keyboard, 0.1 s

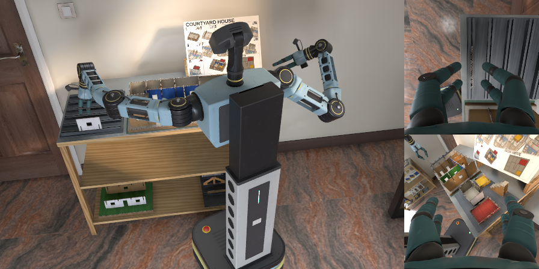R 344 1036 1711, -81 54 23, 45 32 83, 112, tips 19 -66 131, 19 66 131, -19 66 131, -19 -66 131. L -618 1146 1560, -24 97 -3, -12 0 99, 35, tips 19 26 131, 19 -26 131, -19 -25 131, -19 26 131. Base. Camera 1307, -3 65 76, 100 4 0

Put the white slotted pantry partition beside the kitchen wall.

L> f6 x7 thumb 0 -5 -1 index 0 5 0 middle 0 5 0 ring 0 -6 0
